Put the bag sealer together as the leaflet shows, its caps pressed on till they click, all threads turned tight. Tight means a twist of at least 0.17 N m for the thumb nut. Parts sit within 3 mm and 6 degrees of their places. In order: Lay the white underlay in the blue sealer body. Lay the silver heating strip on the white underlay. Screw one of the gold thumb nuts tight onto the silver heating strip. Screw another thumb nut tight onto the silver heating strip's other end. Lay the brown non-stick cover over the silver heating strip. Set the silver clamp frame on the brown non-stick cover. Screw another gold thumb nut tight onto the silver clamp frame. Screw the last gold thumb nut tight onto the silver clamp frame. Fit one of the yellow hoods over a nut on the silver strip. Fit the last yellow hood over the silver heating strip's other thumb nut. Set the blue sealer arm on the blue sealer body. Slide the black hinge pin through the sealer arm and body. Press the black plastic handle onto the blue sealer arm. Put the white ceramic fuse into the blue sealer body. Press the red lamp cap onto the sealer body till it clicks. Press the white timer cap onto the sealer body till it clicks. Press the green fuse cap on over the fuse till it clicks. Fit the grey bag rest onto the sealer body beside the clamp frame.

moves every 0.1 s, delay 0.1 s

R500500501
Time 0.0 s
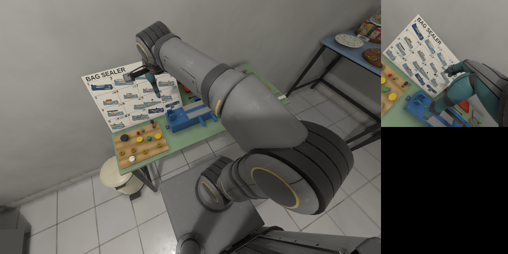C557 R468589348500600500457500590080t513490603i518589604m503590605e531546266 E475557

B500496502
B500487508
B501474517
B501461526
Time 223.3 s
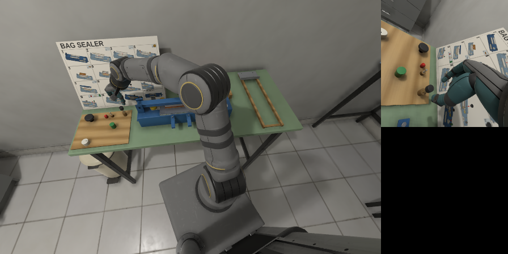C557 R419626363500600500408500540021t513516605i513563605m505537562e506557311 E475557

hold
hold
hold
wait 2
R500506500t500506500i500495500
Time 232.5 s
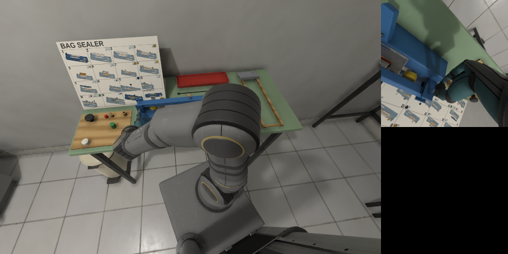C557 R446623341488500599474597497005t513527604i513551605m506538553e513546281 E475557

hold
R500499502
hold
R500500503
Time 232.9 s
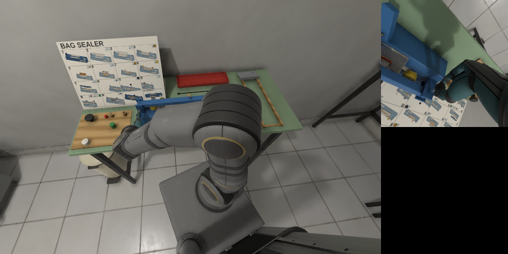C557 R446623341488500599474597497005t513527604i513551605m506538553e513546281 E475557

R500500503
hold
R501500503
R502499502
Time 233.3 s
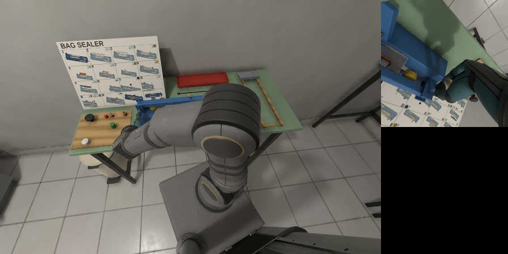C557 R446623342488500599474597497005t513527604i513551605m506538553e513546281 E475557

R503500501
hold
R502501501
R501501500
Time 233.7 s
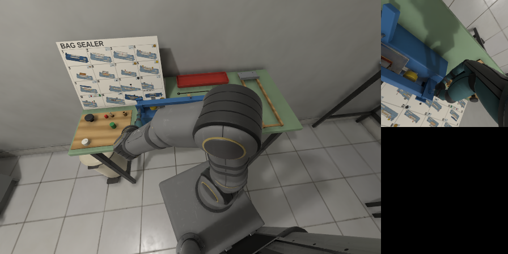C557 R446623341488500599474597497005t513527604i513551605m506538553e513546280 E475557

R500501501
R499500502
R499500503
hold
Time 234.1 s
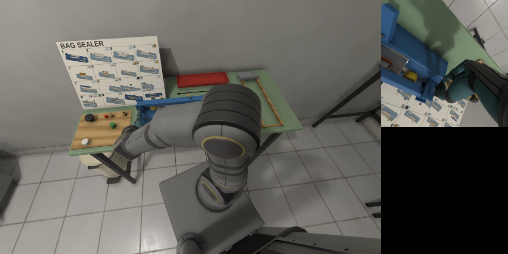C557 R446623341488500599474597497005t513527604i513551605m506538553e513546281 E475557

R500500503
R501500503
R501501502
R500501501
hold
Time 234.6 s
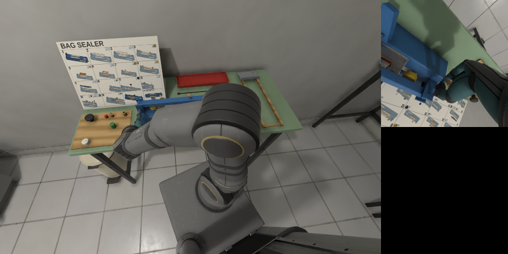C557 R446624342488500599474597497005t513527604i513551605m506538553e513546281 E475557

R498500500
hold
hold
R500499502
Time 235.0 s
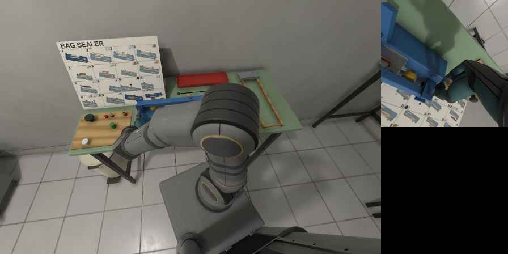C557 R446624341488500599474597497005t513527604i513551605m506538553e512546281 E475557

hold
R500500503
R500500503
R500500504
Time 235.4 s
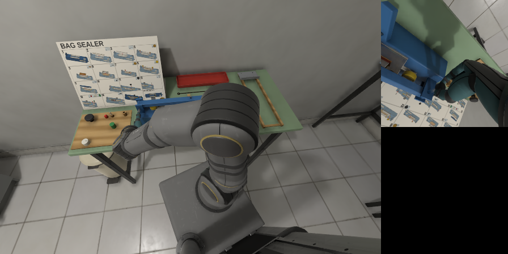C557 R446624342488500599474597497005t513527604i513551605m506538553e512546281 E475557

R500499504
hold
R500500503
R500500503
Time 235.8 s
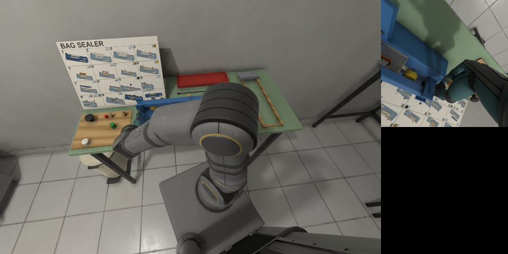C557 R445623342488500599474597497005t513527604i513551605m506538553e512546282 E475557

hold
R500499503500501500500
R500500503
R500500503
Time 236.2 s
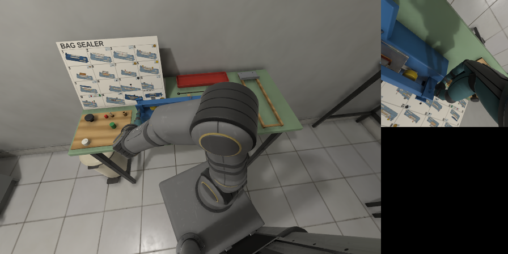C557 R445623343489500599474597497005t513527604i513551605m506538553e512546282 E475557

R500500503501501500500
hold
R500500503
R500500503500501499500
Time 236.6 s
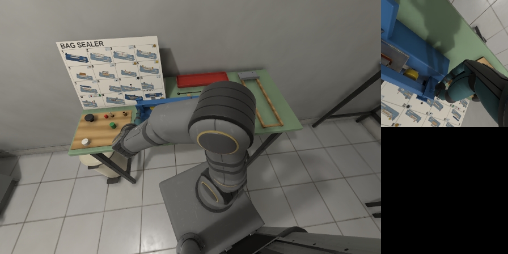C557 R445623344490499599474597498005t513527604i513551605m506538553e511546283 E475557

hold
R500500503
R500499503
R500499503500501500500
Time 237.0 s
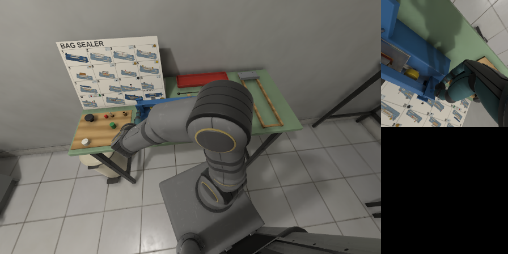C557 R445623344491499600475597499005t513527604i513551605m506538553e511546283 E475557

R500499503
R500500503
R500500503
R500500503500501500500t500516495
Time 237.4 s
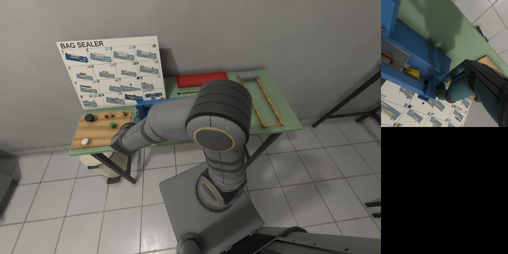C557 R445623345491499600475597499005t513527604i513551605m506538553e510546284 E475557

R500500503
R500500503
R501500503
R501500503499501499500
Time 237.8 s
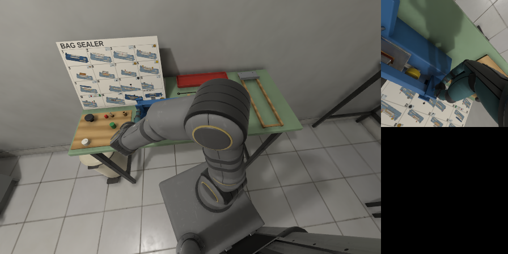C557 R445623346492499600475597499005t513527604i513551605m506538553e510547285 E475557

R500500503
R500500503
R500499503
R500499503t502517494i503485495
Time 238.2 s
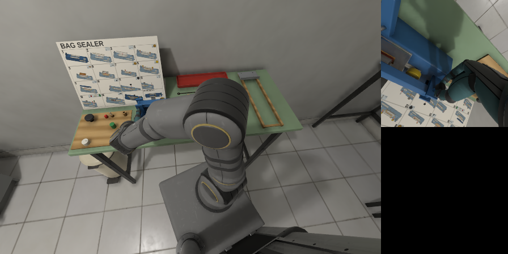C557 R445623347493500600476597499005t512527604i513551605m506538553e510547285 E475557

R500499503500501500500
R500500503
R500500503
R500500503
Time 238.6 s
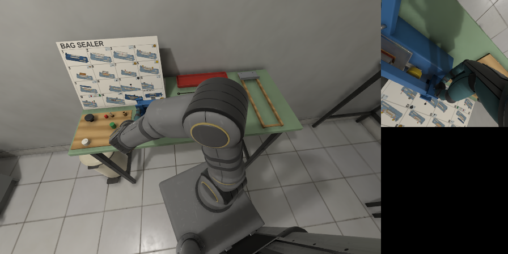C557 R445623347494500600476597499005t512527604i514552605m506538553e509547286 E475557

R501500504
R501500504500501500500
hold
R500500503t503516495i501484494
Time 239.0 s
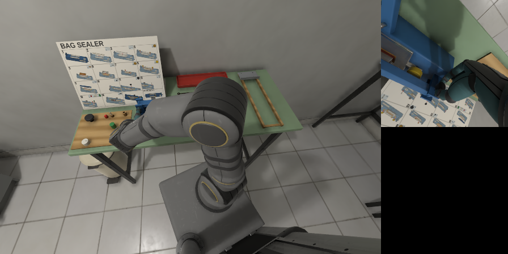C557 R445623348495500600476597499005t512528604i514552606m506538553e509547286 E475557

R500500503
hold
R500499503
R500499503500501499500
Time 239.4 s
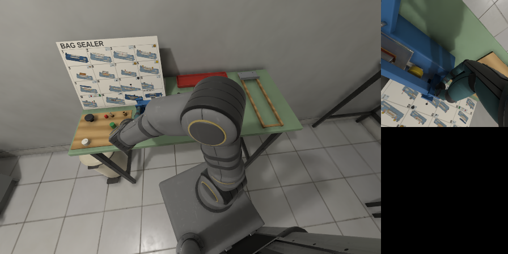C557 R445623349495500600476597499005t513527604i513552605m506538553e509547287 E475557

R500500504
R501500503
R501500503
R501499503
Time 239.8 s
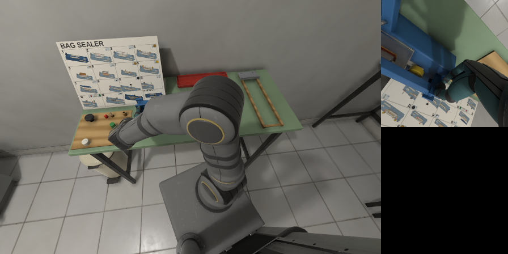C557 R445623350496500600477597499005t513527604i513552605m506538553e508547287 E475557

R500500504
R500499504500501500500
hold
R501499505
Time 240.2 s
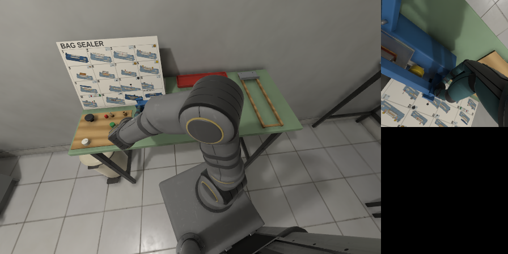C557 R445623350496500600477597499005t513527604i513552605m506538553e508547288 E475557

R501499504499501500500
R501499504498501499500
R501499503
R501499503498501499500
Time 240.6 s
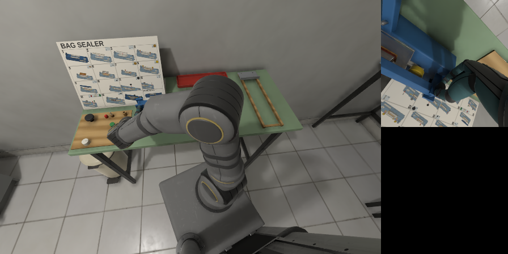C557 R445623350497502600478598498005t513527604i513552605m506538553e508547288 E475557

R501500501500500500500
hold
hold
Rt504516494
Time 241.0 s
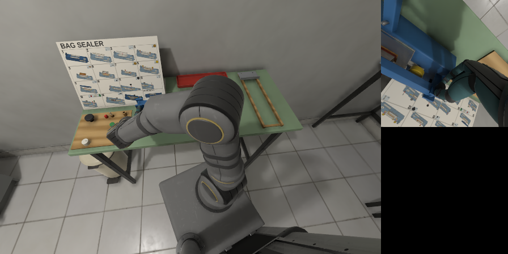C557 R445623350497502600478598498005t513527604i513552605m506538553e508547287 E475557

hold
hold
hold
hold
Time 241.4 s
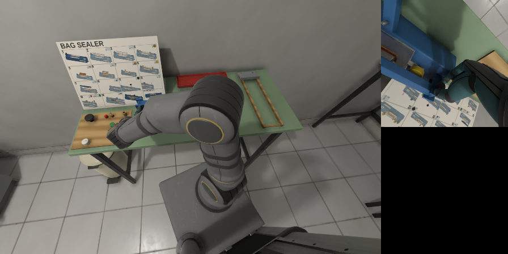C557 R445623350497502600478598498005t515527604i513552605m506538553e508547287 E475557

hold
Rt501516494
hold
hold
Rt501509497i502491497
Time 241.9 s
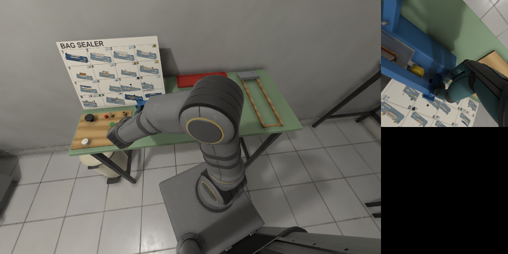C557 R445623350497502600478598498005t514527604i513552605m506538553e508547287 E475557

Rt500501500i500499500
Rt501499500i500501500
Rt501499500i500502500
Rt501499500i500502500
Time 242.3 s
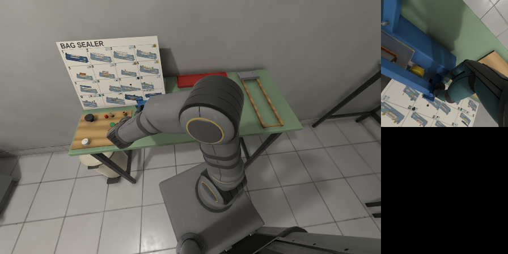C557 R445623350497502600478598498008t514525605i513554605m506538553e508547287 E475557

Rt500498500i500503500
Rt499493500i499508500m500500502
Ri500509500m500499505
Rt499495500i500508500m500498506
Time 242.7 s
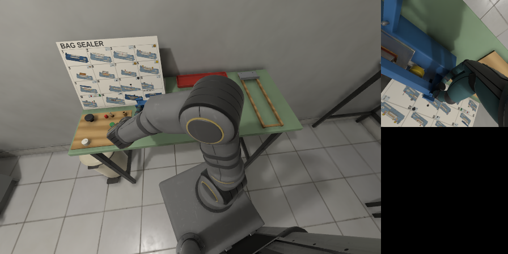C557 R445623350497502600478598498015t514520605i513559605m506537555e508547287 E475557

Rt499498500i500506500m500499506
Rm500500505
hold
hold
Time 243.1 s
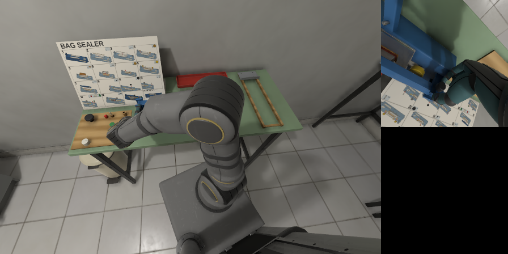C557 R445623350497502600478598498018t513518605i513560605m506537562e508547287 E475557

R500501500
R500501497
R501501491i500505500
R502501484
R504501477
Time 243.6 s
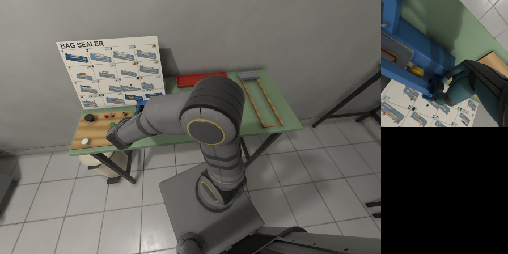C557 R445623347497502600478598498019t513518605i513563605m506537562e509547286 E475557

R504500477
R503500485i500499500
R501499494i500496500
R500500499
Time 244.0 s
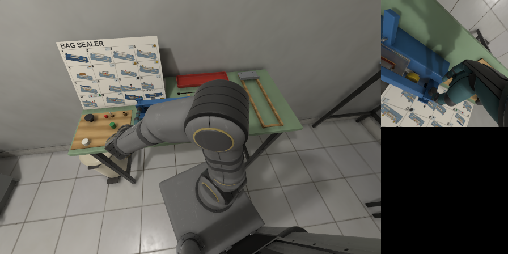C557 R446623341497502600478598498019t513518605i513563605m506537562e510547284 E475557

hold
hold
R502491504
R504482508
R503481512
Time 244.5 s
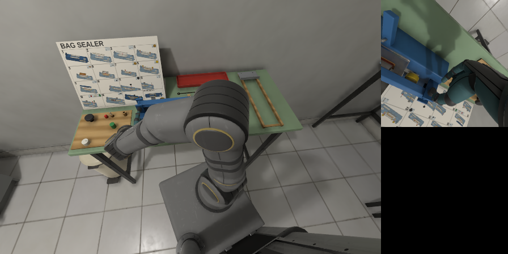C557 R446622342497502600478598498018t513518605i513561605m506537562e511546282 E475557

R502487513
R500495512
R500498510
R499500507
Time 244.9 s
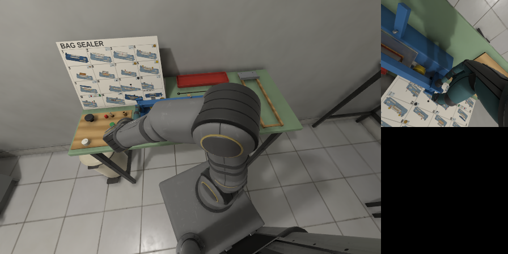C557 R447618346497502600478598498018t513518605i513561605m506537562e512546282 E475557

R499500505
R500500504
hold
R501500500
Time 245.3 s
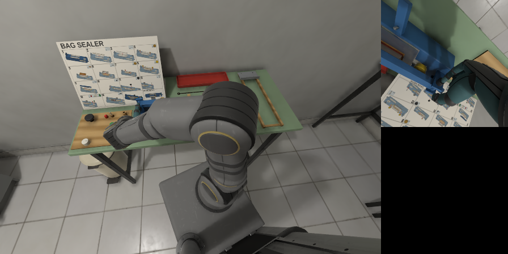C557 R446618347497502600478598497018t513518605i513561605m506537562e512546282 E475557

R501499496
R502499490
R502498485
R502498487
hold
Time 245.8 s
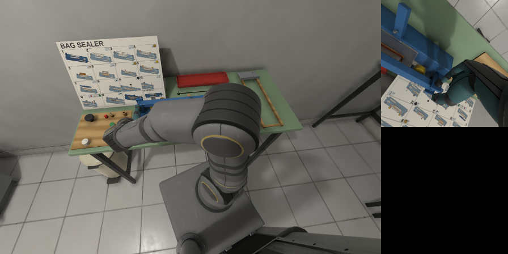C557 R447617343497502600478598498018t513518605i513561605m506537562e513546280 E475557

hold
R501500501
hold
R500499501499501501500t500496500i500503500
R498492501497504505500t500491500i500509500
R496483501495509509500t500487500i500513500
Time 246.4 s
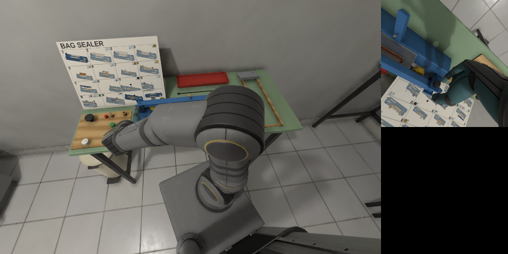C557 R447617342498502600478597497020t513516605i513562605m506537562e514545280 E475557

R494475502493513513500
R492472503491515514500
R486474504491516515500
R481479505491516516500
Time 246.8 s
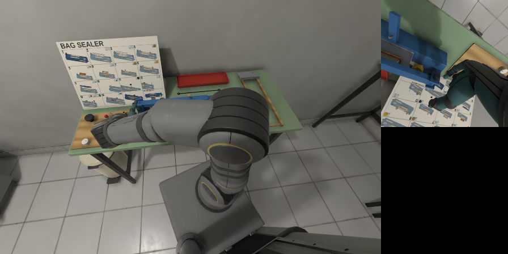C557 R445609342511511599463593493037t513505605i513574605m506537562e514545279 E475557

R476489506491516516500
R473497506491516516500
R472504506491516515500
R472508507491516515500
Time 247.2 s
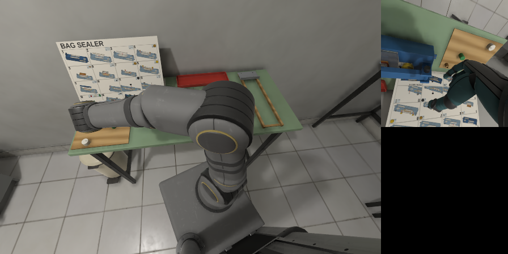C557 R436606344529528592443582493038t513504605i513574605m506537562e508547286 E475557

R473510507491516516500
R474511507491516516500
R475511506491515516500
R475511506491515516500
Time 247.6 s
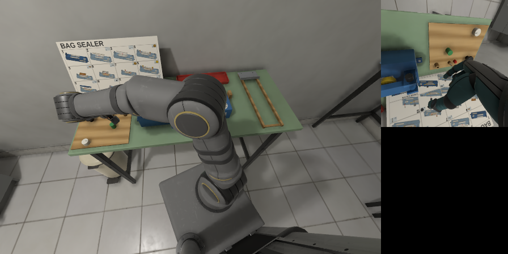C557 R427611346539544581428569498038t513504605i513574605m506537562e500551294 E475557

R475511506491515516500
R475511507491516516500
R475511507491516516500
R475511507491516516500
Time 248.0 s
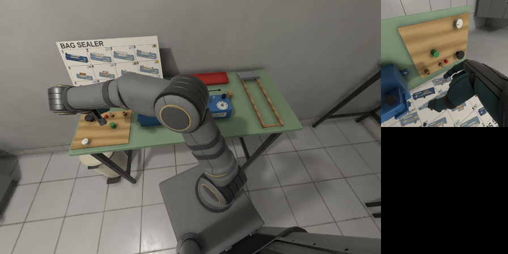C557 R419615347544558569418556505038t513504605i513574605m506537562e493556299 E475557

R475511507491515516500
R476511507491515516500
R476511507491515516500
R476511507491516516500
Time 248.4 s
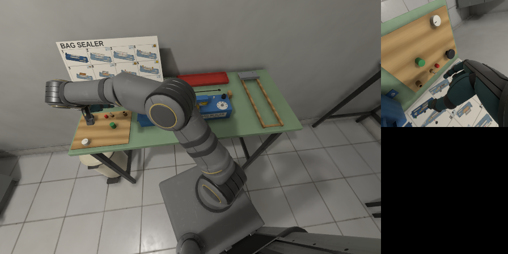C557 R409620349542575551410539517038t513504605i513574605m506537562e488561303 E475557

R476511507491516516500
R476511507491516516500
R476511507491515516500
R477512507491516516500
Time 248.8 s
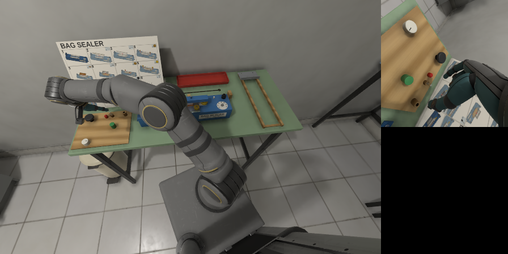C557 R400624350536587534409525532038t513504605i513574605m506537562e483567306 E475557

R477512508491516516500
R477512507491516516500
R477512507491516516500
R477512506491515516500
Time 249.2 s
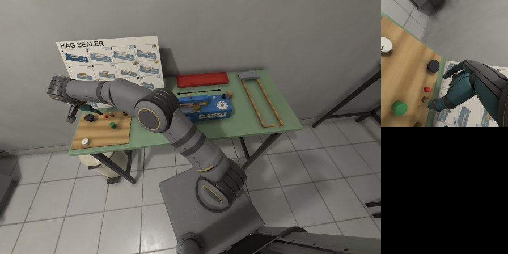C557 R393628352525595520412514546038t513504605i513574605m506537562e479574308 E475557

R477512506491516516500
R478512507491515516500
R479511506492515515500
R482510505493513513500
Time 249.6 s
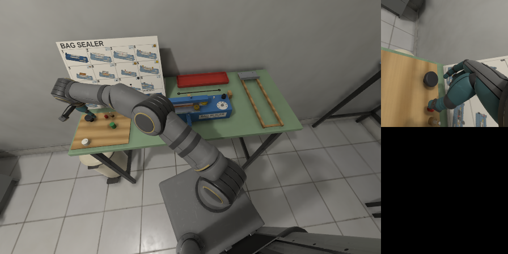C557 R383633354508600504422503562038t513504605i513574605m506537562e475580309 E475557

R488506503496508509500
hold
hold
hold
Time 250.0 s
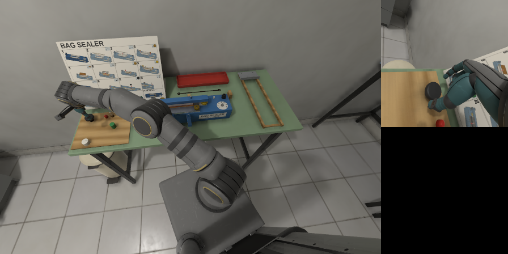C557 R380635354500600500426500568038t513504605i513574605m506537562e474582309 E475557

hold
hold
hold
R502498500
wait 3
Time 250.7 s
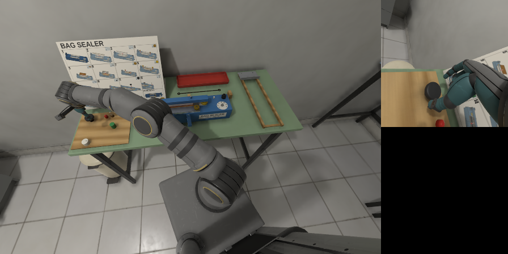C557 R380635354500600501426500568038t513504605i513574605m506537562e474582309 E475557

hold
R501507501499501500500t500505500i500494500
R501513501
R501517501i500494500
R500515500t500503500i500495500
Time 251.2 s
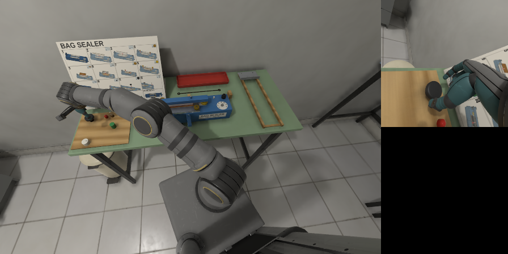C557 R380638354500600500427500568032t513508605i513569605m506537562e474583310 E475557

R501510500t500503500i500495500
Rt500504500i500495500
Rt500504500i500495500
Rt500504500i500496500
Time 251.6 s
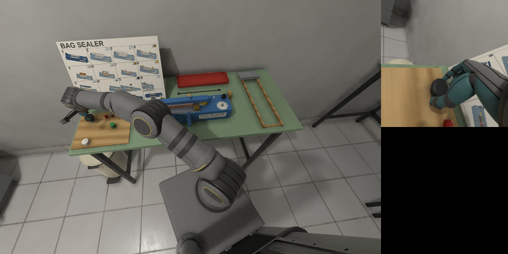C557 R380641354500600500427500568025t513512605i513563605m506537562e473583310 E475557

Rt500504500i500496500
hold
Rt500511498i501489498m500500498
R501498500t501519496i502482495m500500497
R503489501t501520495i502481494
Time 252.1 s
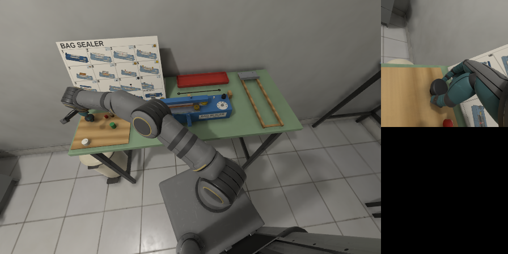C557 R380641354500600500427500568022t513514605i513561605m506537561e473583310 E475557

R508479501t502521495i503479494m500500497
R524468503500501500500
R542464504500502500500m500500497e537454501
R556463505500503500500
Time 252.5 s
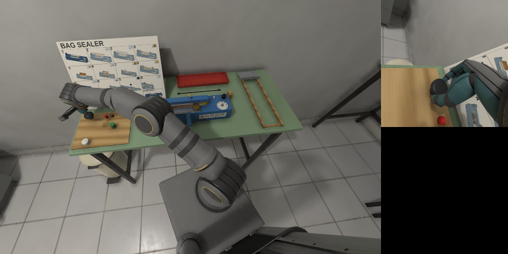C557 R386632355500600500428500569021t513515604i514560605m506537557e480574310 E475557

R561465505
R562466505499503500500m500500498
R562466506
R563466506499503499500
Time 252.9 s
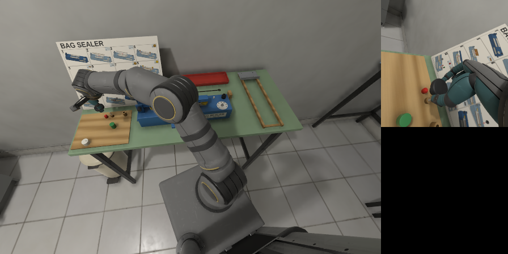C557 R405622357499600500430499571021t513515604i514560605m506537555e497558306 E475557

R563467506500503499500m500501498
R564470506
R566475507499503499500
R567482507499503499500
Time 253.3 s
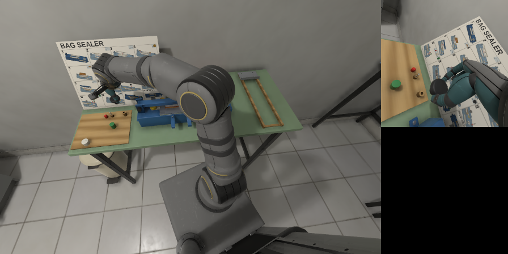C557 R426611359499600501432499573021t513515604i514560605m506538553e511549296 E475557

R569489507
R570494507499502500500
R571497507499503500500
R570499507
